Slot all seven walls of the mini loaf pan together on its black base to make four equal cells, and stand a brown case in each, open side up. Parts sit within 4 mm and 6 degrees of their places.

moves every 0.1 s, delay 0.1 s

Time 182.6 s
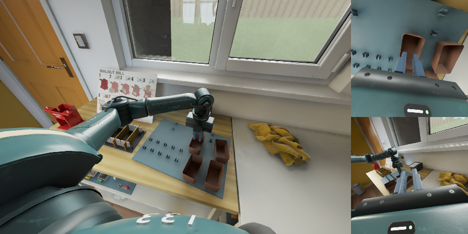C539 R600566284451501587587500549016e620542165 L527615348501600500592499460017e452566334 E531539

L500515500
L500513500500500500511
L500508500
hold
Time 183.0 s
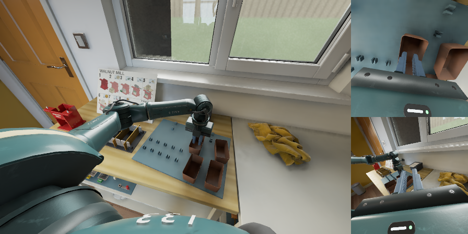C539 R600566283451501587587500549016e620542165 L527621348501600499592499460019e452568334 E531539

hold
hold
hold
L500492500
L500484500
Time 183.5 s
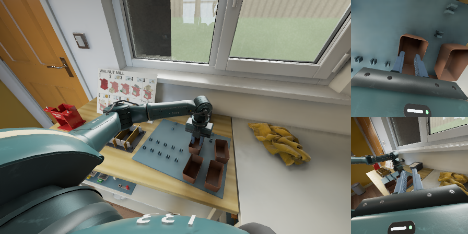C539 R600566283451501587587500549016e620542165 L527621348501600499592499460027e452568334 E531539

L501475501
L500470501
L498461501
L492456501
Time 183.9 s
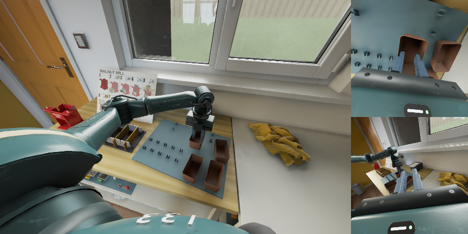C539 R600566283451501587587500549016e620542165 L527610348501600499592499460027e452564335 E531539

L477465504500499500500
L460480507500498501500
L450492508
L448499509500499501500
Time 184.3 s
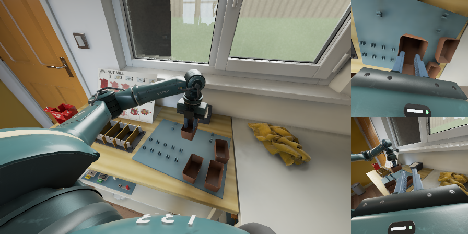C539 R600566283451501587587500549016e620542165 L515597351501600500592499461027e444558336 E531539

L448502509500498501500
L448502509
L448501509500499501500
L448502509500498501500
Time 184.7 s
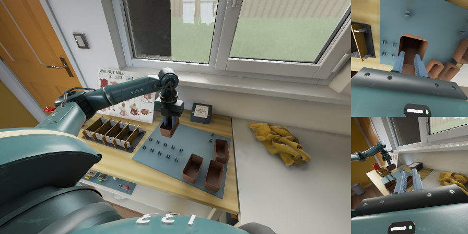C539 R600566283451501587587500549016e620542165 L492597355500600500593500463027e423556331 E531539

L448502509
L447501509500498501500
L447501509
L448501510500498501500
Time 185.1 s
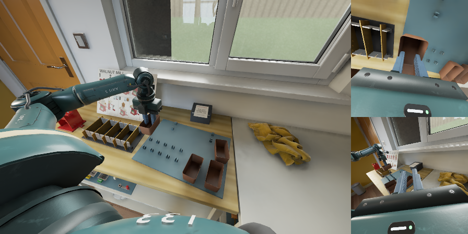C539 R600566283451501587587500549016e620542165 L469598359499600501594501466027e406551322 E531539

L448501510
L449503509501499501500
L454510508501498501500
L462517507
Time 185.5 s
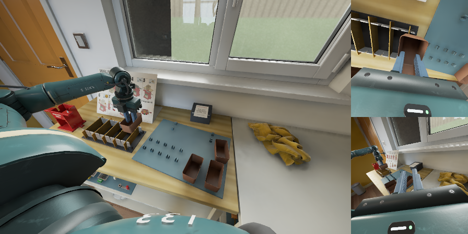C539 R600566283451501587587500549016e620542165 L447599363498600501595502468027e394545311 E531539

L478520504
L492519501
L499512500
hold
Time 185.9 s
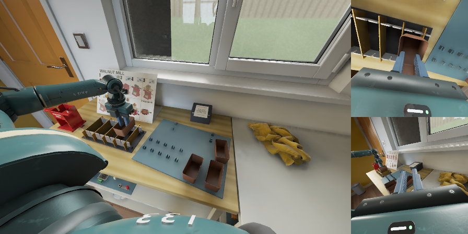C539 R600566283451501587587500549016e620542165 L439607364498600501595502469027e391542307 E531539

hold
hold
L500508499500500501500
L499515498
L499520498499501501500
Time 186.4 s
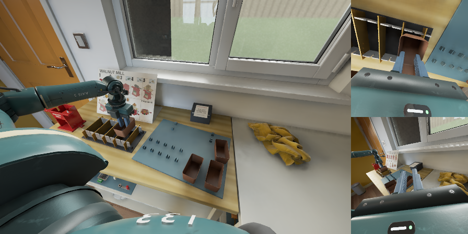C539 R600566284451501587587500549016e620542165 L439609364497600501595503469027e391543307 E531539

L499520500
L500520500500500500500
L500519500
L500516500
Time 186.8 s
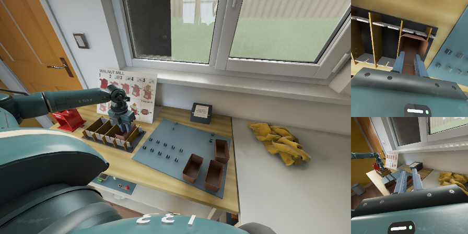C539 R600566283451501587587500549016e620542165 L439617364497600501595503468027e392545308 E531539

L500512500
L500506500
L500502500
hold
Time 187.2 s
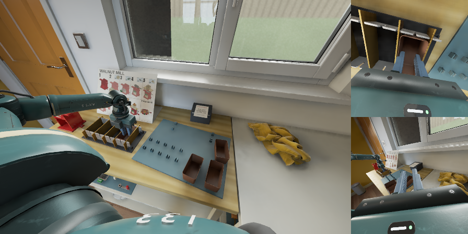C539 R600566284451501587587500549016e620542165 L439623364497600501595503468027e393546309 E531539

hold
L500501500500500500490
hold
hold
hold
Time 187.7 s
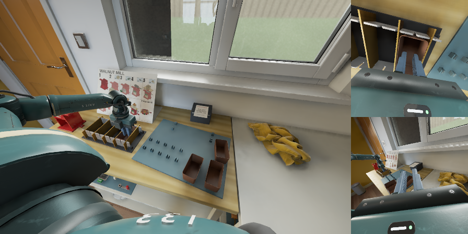C539 R600566284451501587587500549016e620542165 L439623364497600501595503468017e393546309 E531539

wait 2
L500490500
L500479500
L502466499
L508460496
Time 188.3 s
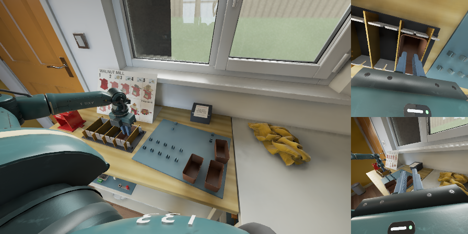C539 R600566283451501587587500549016e620542165 L439619364497600501595503468017e392545308 E531539

L522470487500501500500
L536485479500502499500
L545495474499503499500
L547499473499503499500e513509516
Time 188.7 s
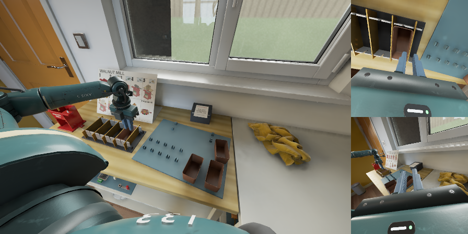C539 R600566284451501587587500549016e620542165 L448606359497600501594503467017e392544308 E531539

L547500473499503499500
L546500473500503499500
L546501472499503499500
L547501473499502499500
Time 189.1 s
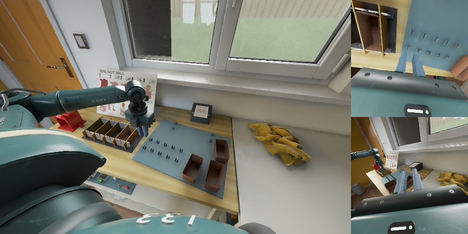C539 R600566284451501587587500549016e620542165 L467606347498600501593502463017e399549316 E531539

L547500473499502499500
L546500473500503499500
L545500473500503499500
L546500473499503499500e544512520
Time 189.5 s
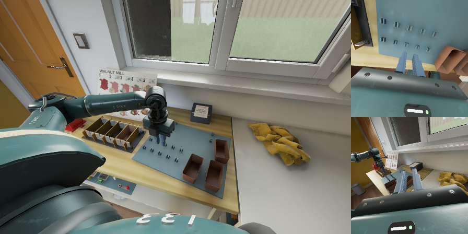C539 R600566284451501587587500549016e620542165 L488606335499600500591501459017e413557325 E531539

L546501473499503499500e547513517
L546501474500503499500e548513514
L543503475500502499500
L538505478500502499500
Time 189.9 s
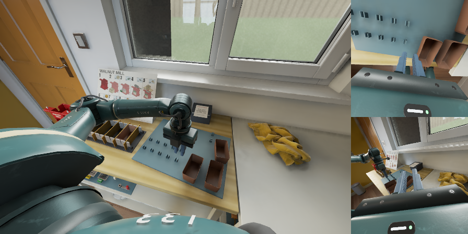C539 R600566284451501587587500549016e620542165 L507606323500600500589500455017e433563333 E531539

L525512485
L512516493
L503511498
hold
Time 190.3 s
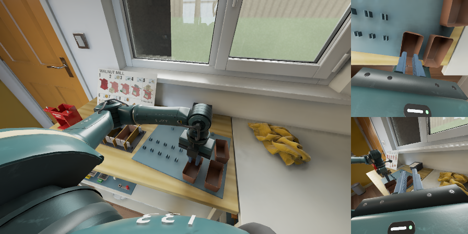C539 R600566284451501587587500549016e620542165 L519610316501600500589499454017e445567334 E531539

hold
L499507501500501500500
L499514502
L499517501
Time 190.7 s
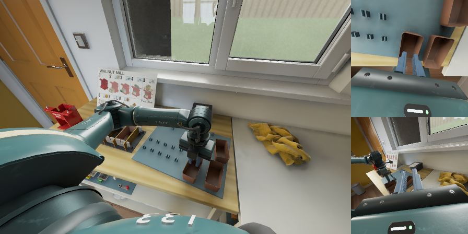C539 R600566284451501587587500549016e620542165 L519612316501600500588499453017e445568333 E531539

L499517500
L500516500
L500514500500500500511
L500508500
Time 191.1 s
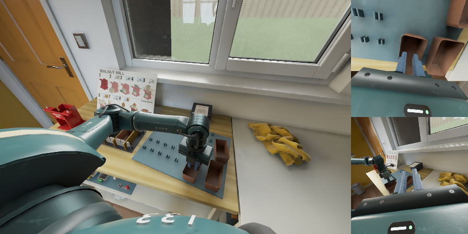C539 R600566283451501587587500549016e620542165 L519619317501600500588499453017e444571332 E531539

L500503500
hold
hold
hold
L500493500
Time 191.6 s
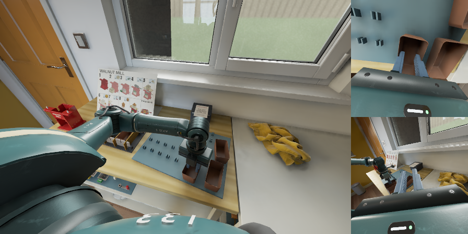C539 R600566284451501587587500549016e620542165 L519621317501600500588499453027e444571332 E531539

L500484500
L500474501
L500467501
L497458502e500478508
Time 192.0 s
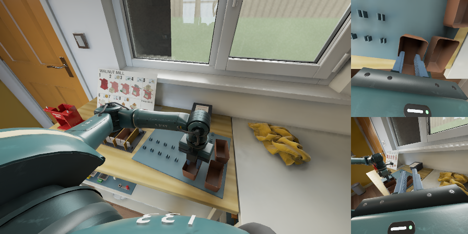C539 R600566284451501587587500549016e620542165 L519613317501600500588499453027e444569333 E531539

L490454505500499500500e494467509
L475467514500498501500e475471504
L460484522500498501500
L452495525500498501500
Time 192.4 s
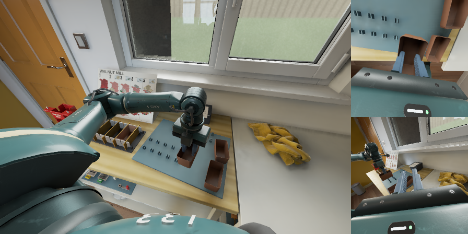C539 R600566284451500587587500549016e620542165 L511598321500600500589500454027e440558336 E531539

L451499526500498501500
L451502526500497501500
L451502526
L451501527500498501500
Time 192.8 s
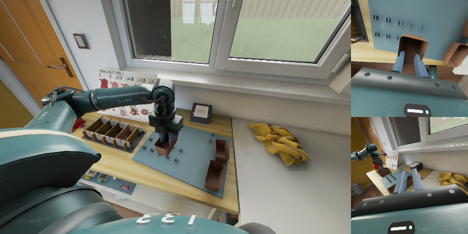C539 R600566283451501587587500549016e620542165 L490598333500600500591500458027e417553329 E531539

L451501527501497501500
L451501527501497501500
L451501526500498501500
L452501527500498501500
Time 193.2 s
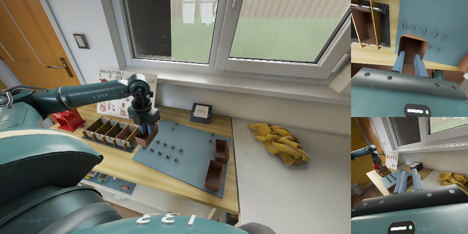C539 R600566283451501587587500549016e620542165 L469598344499600501592501461027e400547317 E531539

L451501527501497501500
L451501526501497501500
L451501526500498501500
L451501527500498502500
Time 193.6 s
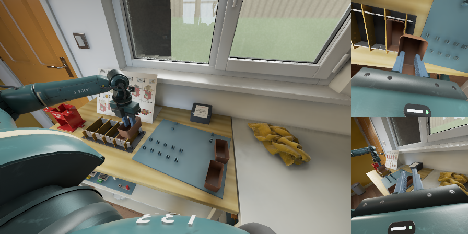C539 R600566284451501587587500549016e620542165 L448599356498600501593502464027e391542308 E531539

L451502527501498502500
L455508524501498501500
L462515520501498501500
L478520512
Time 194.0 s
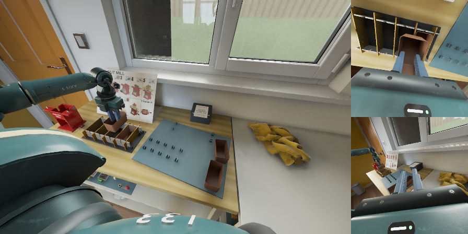C539 R600566283451501587587500549016e620542165 L426602368496600501594504467027e388539303 E531539

L492520504
L499512501
L500504500
hold
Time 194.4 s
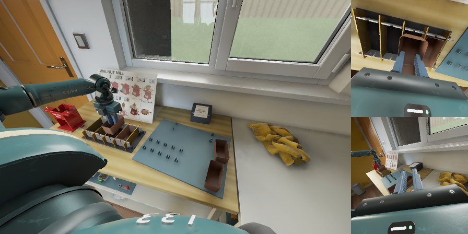C539 R600566283451501587587500549016e620542165 L424608369496600501595504468027e388540303 E531539

hold
hold
L501508500
L501516501499499500500
L501520501
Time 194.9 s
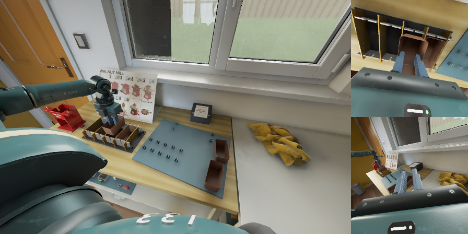C539 R600566284451501587587500549016e620542165 L424610369496600501595504468027e388540304 E531539

L500520500
L499520499
L500519500
L500516500
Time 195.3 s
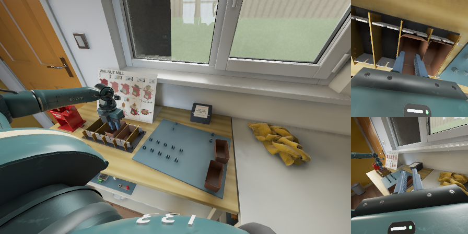C539 R600566284451501587587500549016e620542165 L424619369496600500595504468027e390542306 E531539

L500512500
L500507500
L500502500
hold
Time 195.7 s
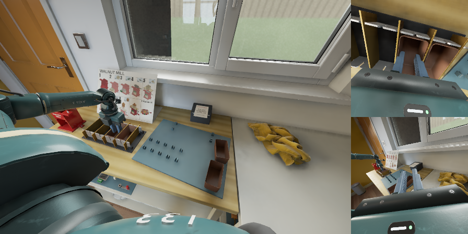C539 R600566284451501587587500549016e620542165 L424623369496600500595504468027e391543307 E531539

hold
L500500500500500500490
hold
hold
hold
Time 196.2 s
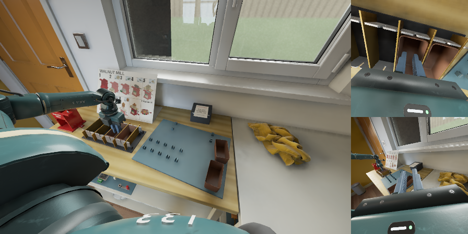C539 R600566283451501587587500549016e620542165 L424623369496600500595504468017e391543306 E531539

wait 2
L500491500
L501479500
L503466499
L508461496
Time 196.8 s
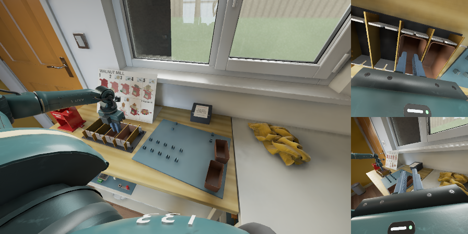C539 R600566283451501587587500549016e620542165 L424619369496600501595504468017e390542306 E531539

L524470488500501500500
L539486480
L547496476500501499500
L548500475
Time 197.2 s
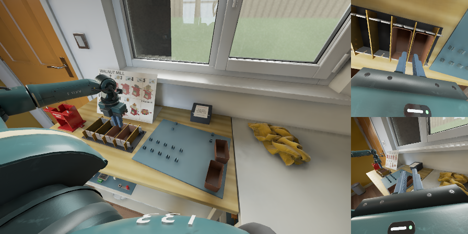C539 R600566284451501587587500549016e620542165 L436606363496600501594504467017e390541305 E531539

L548501475499501499500
L548501475
L548500476499501499500e515510519
L548500476500502499500e520511521
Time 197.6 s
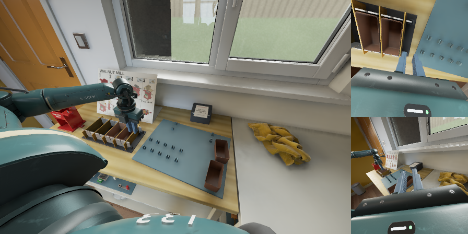C539 R600566284451501587587500549016e620542165 L454606353497600501594503466017e393545310 E531539

L548500476
L547501475499501499500
L548500475499501499500
L548500476500501499500
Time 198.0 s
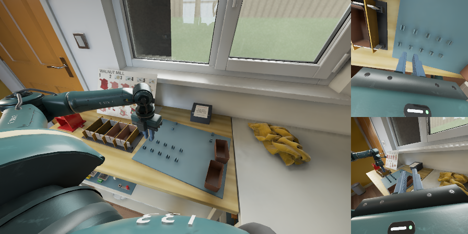C539 R600566284451501587587500549016e620542165 L475606343498600501593502464017e403551320 E531539

L548500476500501499500
L547501475499501499500
L547501475
L548500476500501499500e548511516
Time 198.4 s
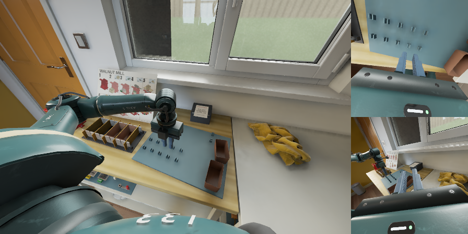C539 R600566284451501587587500549016e620542165 L495606332499600500593501463017e421558329 E531539

L548500476500502499500e550508513
L548500476
L547500476500501499500
L547501476
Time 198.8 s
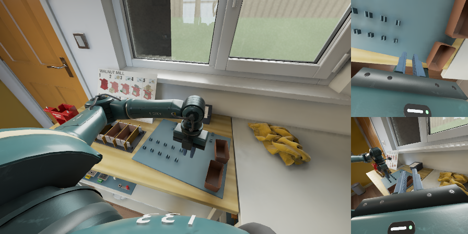C539 R600566284451501587587500549016e620542165 L516606321499600500592501461017e443563335 E531539

L545503478500501499500
L540505480
L526511487500501499500
L512516494
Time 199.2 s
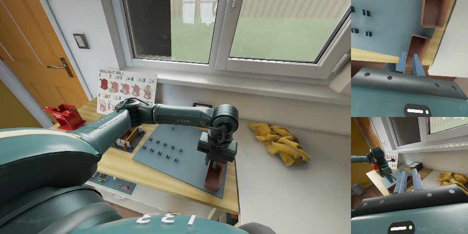C539 R600566284451501587587500549016e620542165 L535607311500600500592500460017e464566334 E531539

L503512498
hold
hold
hold
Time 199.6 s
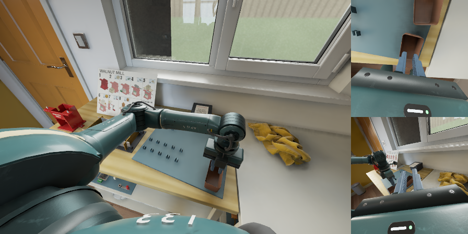C539 R600566284451501587587500549016e620542165 L538612309501600500592499460017e467568333 E531539

hold
hold
L499506499
L499512498
L499516498
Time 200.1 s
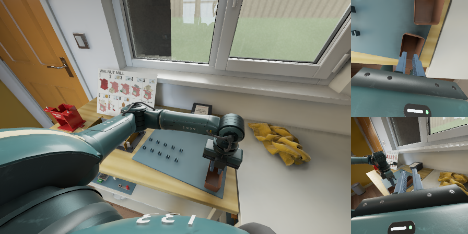C539 R600566284451501587587500549016e620542165 L538613309501600500592499460017e466568333 E531539

L500516500
L500515500
L500513500500500500511
L500508500
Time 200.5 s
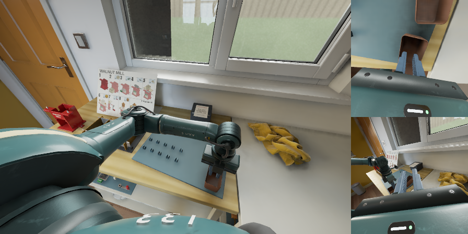C539 R600566283451501587587500549016e620542165 L538620309501600500592499460018e465571331 E531539

hold
hold
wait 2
L500492500
L500483500
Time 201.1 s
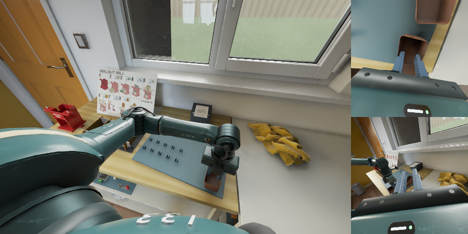C539 R600566284451501587587500549016e620542165 L538621309500600500592500460027e465572331 E531539

L500473500
L500467500
L497458502e502473509
L490455505e493458514
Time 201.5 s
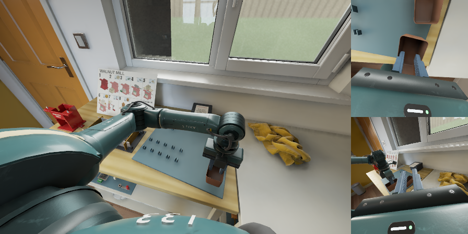C539 R600566283451501587587500549016e620542165 L537606309501600500592499460027e466564334 E531539

L474467513500499500500e474461513
L459484520e454479508
L451495524499499501500
L450499525500499501500
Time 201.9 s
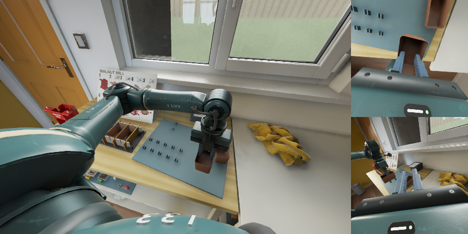C539 R600566283451501587587500549016e620542165 L525597316501600501592499460027e456554338 E531539

L450501524500499501500
L450501524500499501500
L450501525500499501500
L450501525500499501500
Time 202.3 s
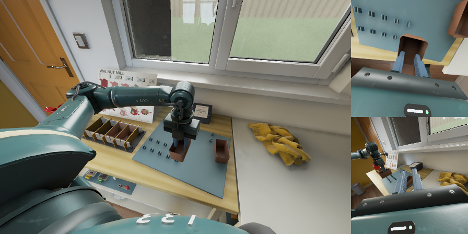C539 R600566283451501587587500549016e620542165 L503597326500600501593500462027e431552335 E531539

L450501524500499501500
L451501524501499501500
L450501525501499501500
L450500525500499501500
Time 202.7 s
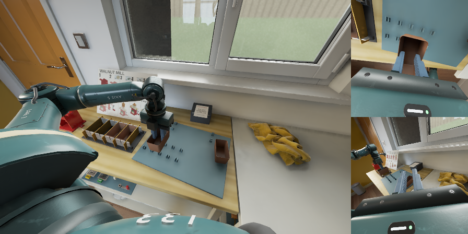C539 R600566283451501587587500549016e620542165 L482597337499600501593501463027e410548325 E531539

L450500525500499501500
L450501525501499501500
L450501525501499501500
L450501525500499501500
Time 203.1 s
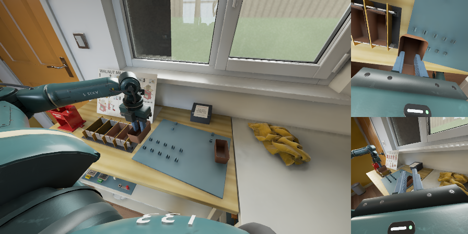C539 R600566283451501587587500549016e620542165 L460598348498600501594502465027e395544313 E531539

L451501525500499501500
L450501525501499501500
L450501525501499501500
L450500525501499501500
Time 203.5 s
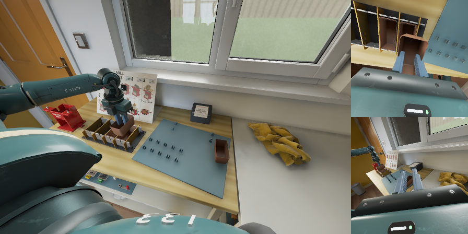C539 R600566283451501587587500549016e620542165 L438598359497600501594503466027e389540304 E531539

L450500525501499501500
L451502524500499502500
L455508522500499502500
L462515519501499501500
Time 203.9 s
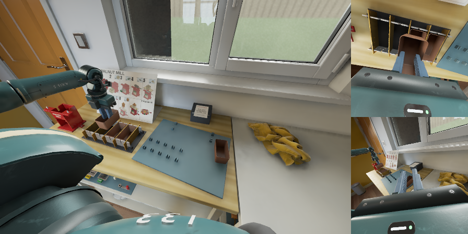C539 R600566284451501587587500549016e620542165 L417599370496600501595504468027e387538301 E531539

L477520511
L492520504
L500513501
L501505500
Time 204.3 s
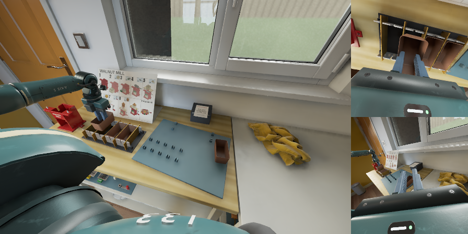C539 R600566283451501587587500549016e620542165 L409607374496600502595504468027e387539302 E531539

hold
hold
L500507500499500500500
L501515500
